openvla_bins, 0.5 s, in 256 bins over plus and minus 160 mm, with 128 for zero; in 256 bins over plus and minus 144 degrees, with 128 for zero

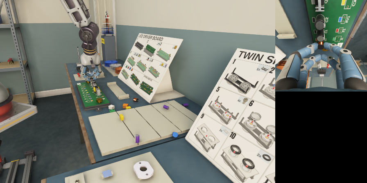R -252 -81 973, -15 73 67, -92 15 -37, 10, tips 19 -13 146, 18 13 146, -18 5 143, -18 -6 143. Base. Camera 339, 0 -93 -37

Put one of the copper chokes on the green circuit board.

128 134 130 128 128 128 0 128 128 128 128 128 128 128 128 128 128 128 128 128 128 128
